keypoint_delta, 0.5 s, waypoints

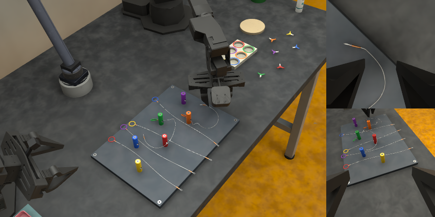R -247 626 465, 65 58 49, 57 6 -82, 66. L 95 793 766, 0 100 3, 100 0 2, 33. Camera 819, -5 72 69, 100 7 0

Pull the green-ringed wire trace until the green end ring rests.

R500500500500500500500500500 L487459497509499484502500520
